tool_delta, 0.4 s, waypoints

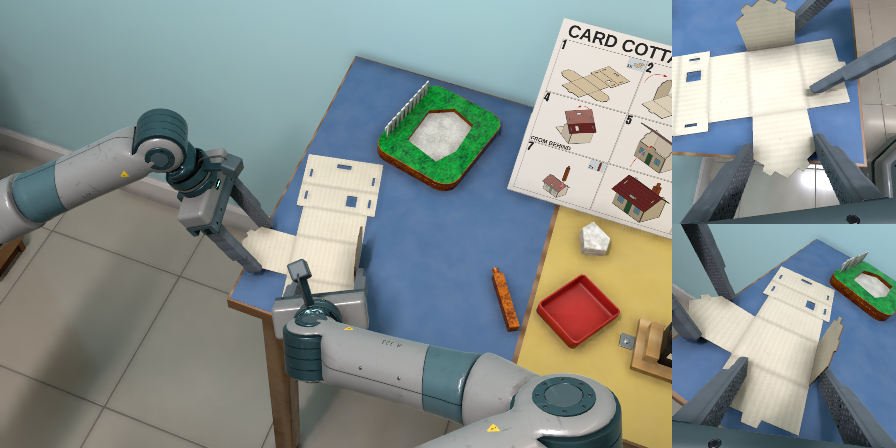R 18 1067 622, 9 65 75, 98 -18 4, 88. L -97 1072 694, 48 88 -8, -17 0 -99, 74. Base. Camera 1094, 2 82 56, 100 -3 0

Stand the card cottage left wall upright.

R499500501500500500500 L563499484500474500498 B500500500
